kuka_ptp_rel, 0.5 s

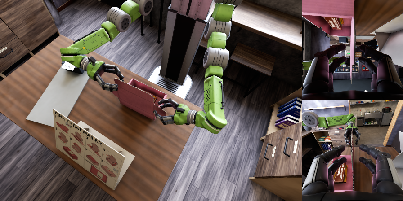R joints 13 27 47 20 127 -132 51, 618 -78 266, -2 98 -21, 100 1 -4, 34, tips 18 -25 147, 18 25 147, -18 25 147, -18 -25 147. L joints 18 25 44 23 113 -132 -136, 613 142 183, 4 -90 -43, 100 6 -2, 34, tips 19 25 147, 18 -25 146, -18 -25 147, -18 25 147. Torso joints 693. Base. Camera 914 230 880, -42 -19 -89, -47 88 3

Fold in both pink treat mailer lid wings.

R: PTP_REL {A1 -0.13, A2 -0.17, A3 0.20, A4 0.09, A5 -0.11, A6 0.19, A7 0.01}
R: GRIP(23.8)
R: SET_thumb({thumb_x 0.0, thumb_y 5.3, thumb_z 0.0})
R: SET_index({index_x 0.0, index_y -4.9, index_z -0.1})
R: SET_middle({middle_x 0.0, middle_y -4.9, middle_z -0.1})
R: SET_ring({ring_x 0.0, ring_y 5.4, ring_z -0.2})
L: PTP_REL {A1 -0.06, A2 -0.22, A3 0.16, A4 0.10, A5 -0.03, A6 0.08, A7 0.01}
L: GRIP(24.2)
L: SET_thumb({thumb_x 0.0, thumb_y -5.5, thumb_z 0.0})
L: SET_index({index_x 0.0, index_y 5.1, index_z -0.3})
L: SET_middle({middle_x 0.0, middle_y 6.2, middle_z -0.1})
L: SET_ring({ring_x 0.0, ring_y -6.6, ring_z -0.1})
